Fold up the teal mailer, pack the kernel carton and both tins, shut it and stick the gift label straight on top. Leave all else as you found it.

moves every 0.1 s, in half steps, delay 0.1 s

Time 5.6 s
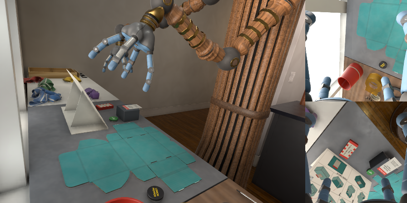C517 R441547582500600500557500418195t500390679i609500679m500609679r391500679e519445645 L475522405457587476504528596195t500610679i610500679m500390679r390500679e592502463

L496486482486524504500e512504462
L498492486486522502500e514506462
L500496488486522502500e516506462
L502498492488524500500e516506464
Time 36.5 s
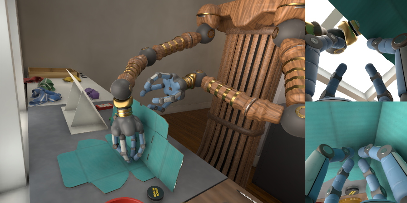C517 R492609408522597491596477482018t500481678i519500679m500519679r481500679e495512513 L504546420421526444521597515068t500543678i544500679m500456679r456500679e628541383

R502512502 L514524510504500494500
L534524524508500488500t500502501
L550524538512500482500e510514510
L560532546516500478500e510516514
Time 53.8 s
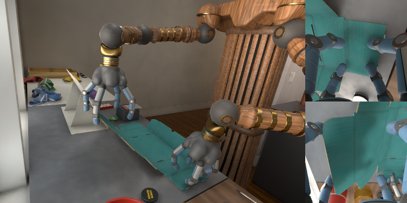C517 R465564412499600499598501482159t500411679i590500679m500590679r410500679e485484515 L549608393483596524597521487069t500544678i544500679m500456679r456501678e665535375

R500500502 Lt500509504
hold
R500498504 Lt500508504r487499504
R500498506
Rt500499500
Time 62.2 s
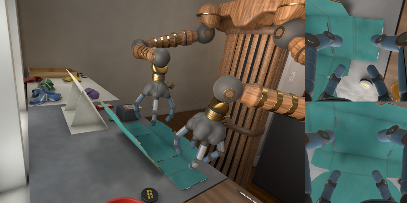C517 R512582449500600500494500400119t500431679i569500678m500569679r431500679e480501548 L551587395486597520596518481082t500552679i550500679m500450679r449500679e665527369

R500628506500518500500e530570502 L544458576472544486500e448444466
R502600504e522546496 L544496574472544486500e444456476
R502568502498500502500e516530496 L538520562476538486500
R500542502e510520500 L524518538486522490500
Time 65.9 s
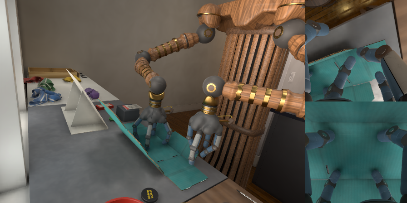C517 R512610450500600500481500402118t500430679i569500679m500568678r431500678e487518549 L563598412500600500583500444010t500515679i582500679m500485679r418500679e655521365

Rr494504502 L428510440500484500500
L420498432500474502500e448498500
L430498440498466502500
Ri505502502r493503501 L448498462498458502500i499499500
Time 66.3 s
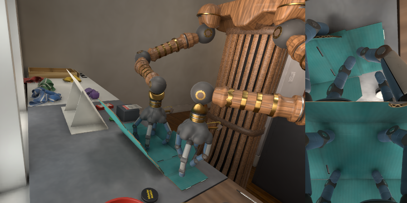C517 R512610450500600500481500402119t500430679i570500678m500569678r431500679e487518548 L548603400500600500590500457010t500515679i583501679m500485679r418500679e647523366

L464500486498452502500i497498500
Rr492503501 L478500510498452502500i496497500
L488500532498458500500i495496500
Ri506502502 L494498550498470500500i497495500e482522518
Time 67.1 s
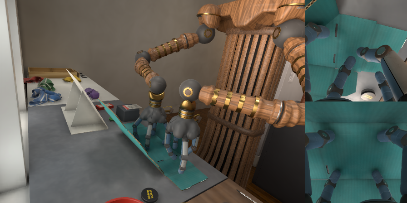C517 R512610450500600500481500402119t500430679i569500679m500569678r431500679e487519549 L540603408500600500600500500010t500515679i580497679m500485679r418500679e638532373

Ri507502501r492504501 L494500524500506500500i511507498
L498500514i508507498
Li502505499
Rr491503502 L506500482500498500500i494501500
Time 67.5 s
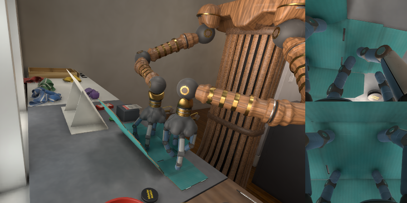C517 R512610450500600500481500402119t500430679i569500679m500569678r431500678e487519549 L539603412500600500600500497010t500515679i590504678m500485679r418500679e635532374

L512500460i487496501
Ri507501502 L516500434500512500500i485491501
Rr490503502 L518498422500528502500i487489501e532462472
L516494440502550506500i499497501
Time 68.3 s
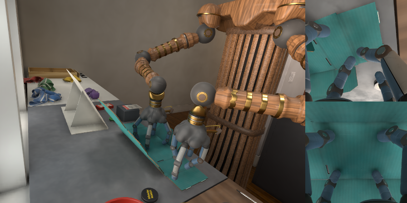C517 R512610450500600500481500402119t500430679i569500679m500569678r431500679e487518549 L544601394494600506583509445010t500515679i580499679m500485679r418500679e648522366

Rr489503501 L472504460508570516500e494472486
Ri509501501 L450512452510562518500e474482492
L436516450510554518500
L444514472508540518500
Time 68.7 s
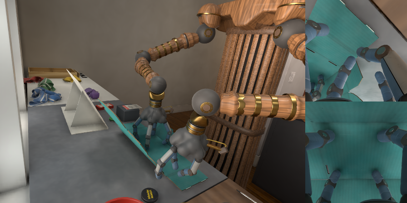C517 R512610450500600500481500402119t500430679i569500679m500569678r431500679e487518549 L537602386489598516549520415010t500515679i582500679m500485679r418500679e647516363

L462510498508526518500
Ri509502502 L476506524508518514500
L486504538504514512500
Rr488504501 L522504544498516508500
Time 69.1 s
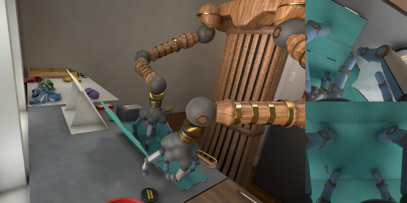C517 R512610449500600500481500402119t500430679i569500679m500569678r431500679e487518549 L527605386482595527523531408010t500515679i582500679m500485679r418500679e643519364

L560502544490520502500e544496494
Ri510502501 L574498538482528498500e536476484
L566496534476536494500
L548494532472544490500
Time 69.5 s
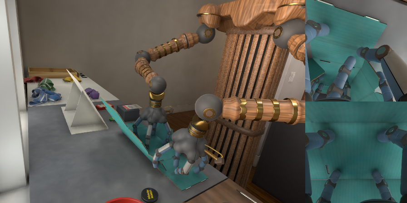C517 R512610450500600500481500402119t500430679i569500679m500569678r430500679e487519549 L540605394485597521506522403010t500515679i582500679m500485679r417501678e650518363

L526492532472548488500r502498501
Ri511502501 L496490532474548486500r502496501
Rr488504500 L472488530478542486500r502494501
L454492528486532490500r500493501
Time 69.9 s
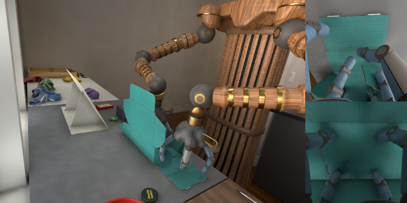C517 R512610449500600500481500402119t500430679i569500679m500569678r430500679e487519549 L544604398495600506477505403010t500515679i582500679m500485679r419502679e643509360

Ri511502501 L448496528494520494500r496493500
Ri511502502m500501501r490503501 L456498528498506498500r492496499
L468498526500496500500r490501497
Rr491502501 L478500520500494500500r491507497e470502510
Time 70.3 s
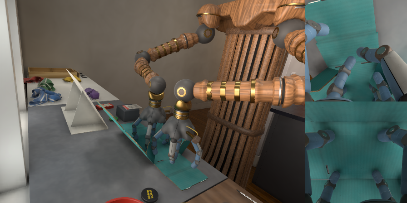C517 R512610450500600500481500402119t500430679i570500679m500569679r428501678e487519549 L534603404500600500463500407010t500515679i582500679m500485679r418494680e627507362

Rr492502501 L482500514500496500500r493511497
Rm499502500r493501501 L488500508r497511498
L496500502r502509500
Rr494500502 L516500490r507503502
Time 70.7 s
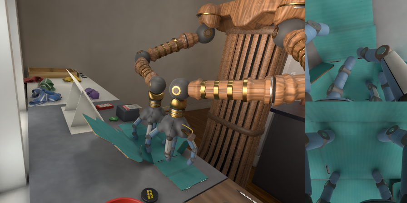C517 R512610450500600499481499402119t500430679i570500679m500569679r427501678e487518549 L531603407500600500466500406010t500515679i582500679m500485679r413506677e622507363

Rr495500502 L536500476r508495504
L558500462500490500500r506489504
Rm501500500r495500502 L568498456500478500500r506489503
Ri510502501m500499500 L552488462500482500500r501493500
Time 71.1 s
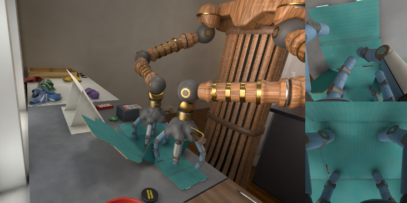C517 R511610449500600500482500402121t500430679i570500679m500570679r428501679e487518549 L540603401500600500471500404010t500515679i582500679m500485679r420500681e630507361

Rr496500501 L528480476r498500499
L510484488r496503498
Rr497499501
Rr497499501 Lr498502499
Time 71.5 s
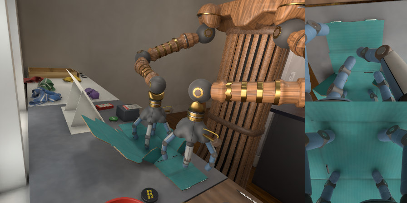C517 R511610449500600500482500402120t500430679i570500679m500570679r428501679e487518549 L546600396499600500476500403010t500515679i582500679m500485679r420498680e640505359

Rr498499501
Ri509503501 L500496500502496500500t500513501i474500502m500484501r526501502
L504488494516478504500t500531501i463500500m500470500r537500500e530508500
Rr498499501 L510478486532458506500t500527500r533500499
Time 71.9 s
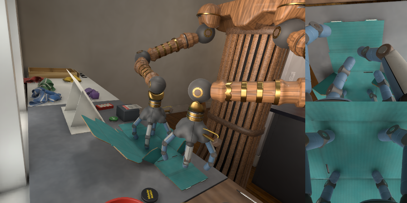C517 R511610449500600500482500402120t500430679i571500679m500570679r428501679e487518549 L546600396500600501477501403014t500517679i578500680m500483679r422500680e640505359

Ri508503501r498499501 L516472480538450508500t500517499
Rr499499501 L516474480540448508500
L516476480542448508500
Ri508503501m501500500 L514478480542450508500
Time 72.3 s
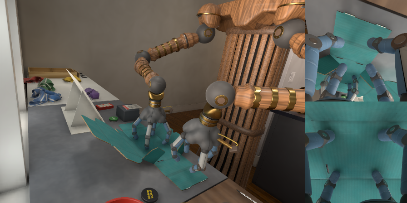C517 R511610449500600500482500402120t500430679i571500679m499570679r428500679e487518549 L548594393490596525511526404068t500544679i546500679m500456679r454500679e657512361

Rr500499501 L516486480542452510500
L520498476544456512500e574560546
Ri507503501r501498501 L526530466548470518500
L530554460546482522500
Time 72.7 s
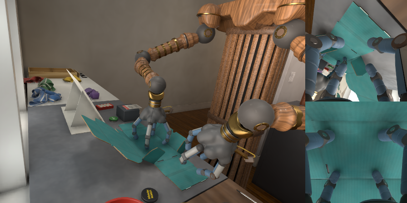C517 R511610449500600500482500402120t500430679i571500679m500570679r428501679e487518549 L552592387468580550540559430069t500545679i545500679m500455679r455500679e675524369

L520544474530492516500
Rr502498501 L506516494510498506500
Ri507504502
Ri506504502
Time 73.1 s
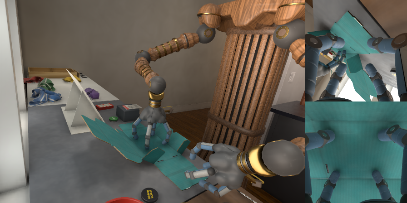C517 R511610449500600500482500402120t500430679i571499678m500569679r428500679e487518549 L555598383458566562537575445069t500545679i545500679m500455679r455500679e680536378

Rr503498501 L500502502
Rr503498501 L500518502
L500530504
Ri505504501 L496528508
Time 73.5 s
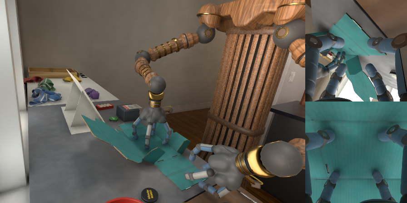C517 R511610449500600500482500402120t500430679i571500679m500570679r429500679e487518549 L555601383458567562537574445069t500545679i545500679m500455679r455500679e679536379

Rr504498500 L494516510
L492506514e492498496
Rr505498501 L490502518
L488500520t500503501
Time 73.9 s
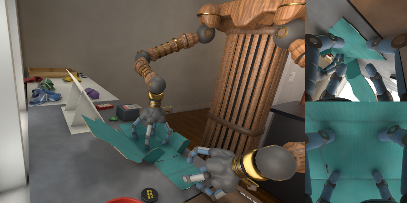C517 R511610449500600500482500402120t500430679i571500679m500570679r429500678e487518549 L553604385458567561537574444067t500542678i545500679m500455679r455500679e678538380

Ri504504502m499500500 L488500518t500504501
L494502512
Rr506498501 Lt500503502
L496504510t500503502
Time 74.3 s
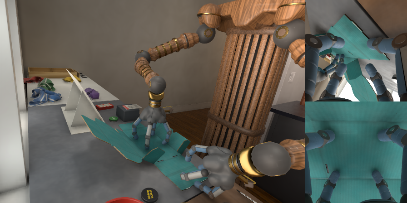C517 R511610449500600500482500402120t500430679i570500679m500570679r428500679e487518549 L552604387458568561538574444068t500543678i545500679m500455679r455500679e678537379

Rr507499500 Lt500504502
Ri504504501
Rr508499500
L496502510504500502500t500505502
L496500508510500506500
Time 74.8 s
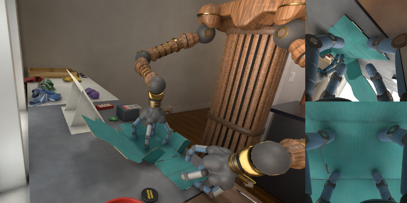C517 R511610449500600500482500402120t500430679i571500679m500570679r429500679e487518549 L552604387459568560538573444069t500544678i545500679m500455679r455500679e678537379

Ri503504501 L498498504514502510500
Ri502505502r508498501 L500496504516502512500
Rr509498501 L500494502516500512500
L500492502516500512500t500501501
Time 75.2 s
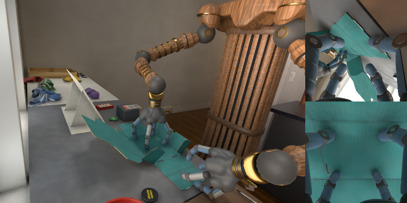C517 R511610449500600500482500402120t500430679i571500679m500570679r429500679e487518549 L552602386455561566534580450072t500547680i545500679m500455679r455500679e677540381

L500490502516500512500
Ri501505501 L500486502518500512500t500498500
Rr510498500 L502484502518500514500t500495499e490512510
L500484504516500512500t500493498e490510508
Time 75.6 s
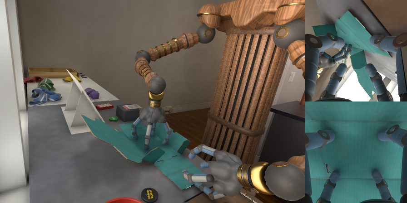C517 R511610449500600500482500402120t500430679i571500679m500570679r429500679e487518549 L553599385451550572528587459076t500551681i545500679m500455679r455500679e677543384

L498484506514500510500t500492498
Ri500505501 L494482510512502510500t500492498
L492480514512502508500t500493498
Rr510499500 L492480516512500508500
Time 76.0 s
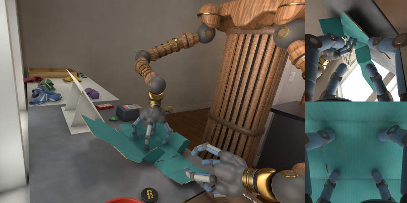C517 R511610449500600500482500402120t500430679i571500679m500570679r430500679e487518549 L554596384449541575523591466069t500544679i545500679m500455679r455500679e676544385

Ri500505501 L490478518510500508500
Rm501500500r510499500 L490478520508500506500t500501501
L488478522508500504500t500503502
Ri499505501 L486478524508502504500t500504502
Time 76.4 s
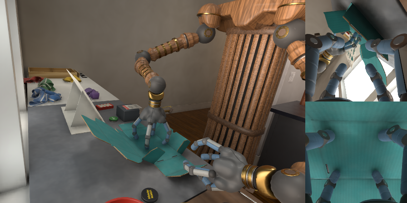C517 R511610449500600500482500402120t500430679i571500679m500570679r430500679e487518549 L552591387447535577520594471064t500539677i545500679m500455679r455500679e676546387

L484480526506502504500t500505502e492504500
L482482528504500504500t500506502e496504502
L484484528t500508503
L488492522t500509503
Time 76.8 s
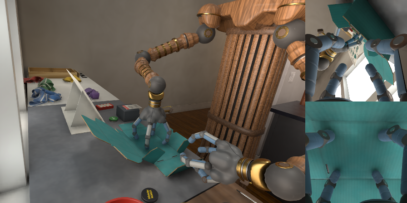C517 R511610449500600500482500402120t500430679i571500679m500570679r431500679e487518549 L549586391447532578518595474064t500540677i545500679m500455679r455500679e676546387

Ri498505501 Lt500509503
Lt500510503
Rr508499501 Lt500511503
L500502504t500504503i497500500m500504500r503500500
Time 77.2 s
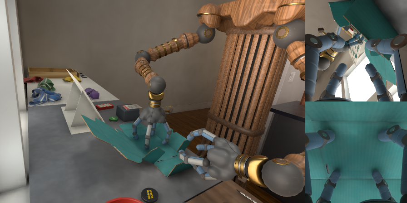C517 R511610449500600500482500402120t500430679i571500679m500570679r431500678e487518549 L548585392446531578517595474065t500540678i545500679m500455679r455500679e676547388

L508502490t500495502i491500500m500509500r509500500
L518502478496500496500t500491501i487500500m500513500r512500500
Ri497504502 L520500478474502482500t500492500i487500500m500512500r512500500e520456462
Rr507500501 L516496484452502466500t500493500i494500500m500506500r506500500e528420434
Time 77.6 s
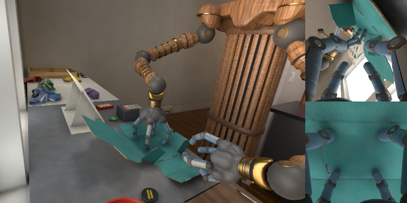C517 R511610449500600500482500402120t500430679i571500679m500570679r431500679e487518549 L550586389447533578518594473054t500537680i538500679m500463679r462500679e676546387

L506476496444500460500t500499499i498500499m500502499e520402424
L498460506450500466500t500493497i491500496m500509496r509500496e502402430
Rr507500500 L496470508470500480500t500499500i498500500m500501500r503500500e492436456
L498488504
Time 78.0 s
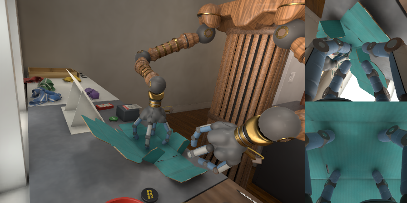C517 R511610449500600500482500402120t500430679i570500679m500570679r431500679e487518549 L552582387462573557540569440037t500529677i528500677m500472677r471500678e681527373

Ri497504501
hold
L502504500502498498500t500498500i499500500m500502500r502500500
L508526490514480484500t500496498i494500497m500506497r506500497
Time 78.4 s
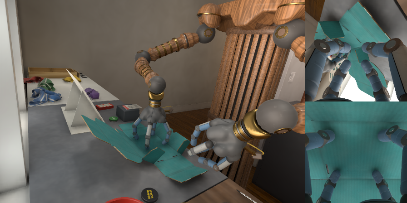C517 R511610449500600500482500402120t500430679i570500679m500570679r431500679e487518549 L553582387463574556542567439040t500530679i529500679m500470679r471500679e680524371

L514550478528460472500t500498500i498500500m500502500r501500500
Ri497504500r506500500 L520562470534452466500e500522512
L522562470534452464500i502500501e498518510
L520562470534452464500e496518512
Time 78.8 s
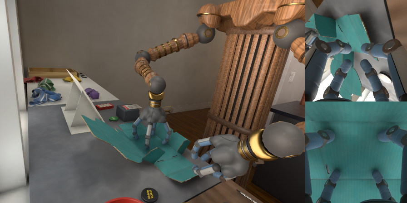C517 R511610449500600500482500402120t500430679i570500679m500570679r431500679e487518549 L555591383462571559566566464035t500528679i527500678m500473679r473500678e681528373

Rr506500501 L516560478530456468500e494518512
L496546506518472480500
Ri497504501m499500500 L476534536
L468526548
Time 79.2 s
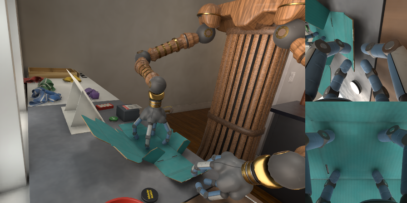C517 R512610449500600500482500402120t500430679i570500678m500570679r430500679e487518549 L558603379458566562585553500036t500528679i528500679m500472679r472500679e680532376

L474520542
L484510524
hold
Ri497504502m500500501 L500500502
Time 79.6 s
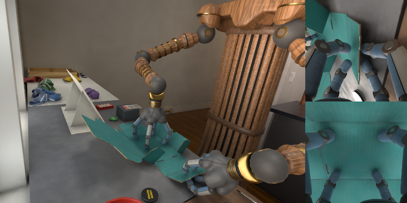C517 R512610449500600500482500402120t500430679i570500678m500570679r430500679e487518549 L552608387459567562585553500035t500527679i528500679m500472679r472500679e677536378

hold
Lt500498500i498500500m500503500r503501500
Lt500496500i496500500m500505500r505501500
Lt500496500m500506500
Rm500501500 Lt500495500i495500500m500506500r505500500
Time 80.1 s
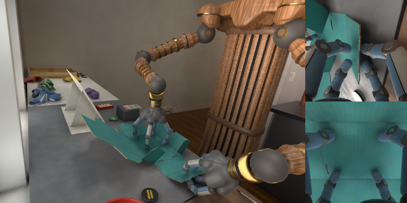C517 R512610449500600499482499402120t500430679i570500679m500569679r430500679e487518549 L552608387459567562585553500031t500525679i526500679m500474679r474500679e677536378

Ri498504501 Lt500496500i495500500m500506500r505500500
Lt500495500i495500500m500506500r505500500
Lt500495500i495500500m500506499r506500500
Ri498503501 Lt500495500i495500500m500506499r506500500
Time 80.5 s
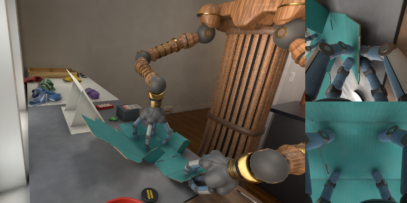C517 R512610449500600499482500402120t500430679i570500679m500570679r430500679e487518549 L552608387459567562585553500018t500519679i521500679m500481679r480500679e677536378

Lt500495500i495500500m500506500r506500500
Lt500495500i495500500m500503500r506500500
Lt500501500i495500500m500500499r502500499
Li494500500
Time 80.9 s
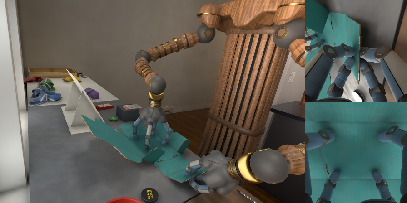C517 R512610449500600500482500402120t500430679i570500679m500569679r430500679e487518549 L552608387458567562585553500009t500515680i516500679m500485680r485500680e677536378

Rm500501499 Lt500489493i486500491m500518490r516499490
Lt500478487i473501481m500531481r531499480
Ri498503500 Lt500471481i463501469m499539471r541499469
Li463502470r538499471
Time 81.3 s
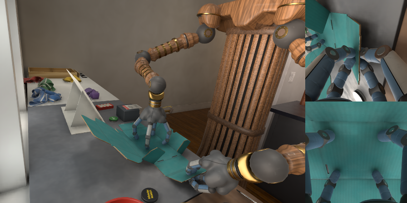C517 R512610449500600500482500402120t500430679i570500679m500570679r430500679e487518549 L552608387458567562585553500007t500514678i513499679m501487678r487501679e677536378

Rm500500501 Lm497538470
Lt500475483m496538470r536499472
Ri498503501 L502500500i463503470
L500482502e500484486
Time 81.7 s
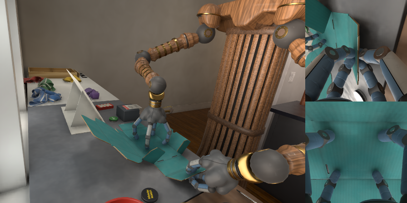C517 R511610449500600500482500402120t500430679i570500678m500570679r431500679e487518549 L552607387458566562584554501003t500511677i513498679m502488678r490501678e677536378

Rm500499500 L496464508e502476482
Ri498503502r505500501 L492448512
Ri497503502 L488442518494500494500
Rr505501501 L482436530478500484500
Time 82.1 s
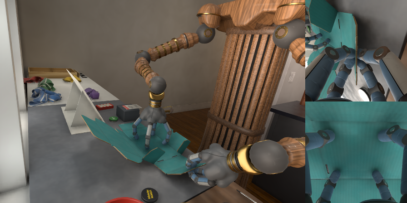C517 R511610449500600499482499402120t500430679i570500678m500570679r431500679e487518549 L551601389458567562585553500001t500510677i512499678m502489678r490500678e678533376

L474432540464500474500
L468436550456502470500e428390424
L464444554456502470500e396390431
L462452558458500470500t501477484m495538470r535500473
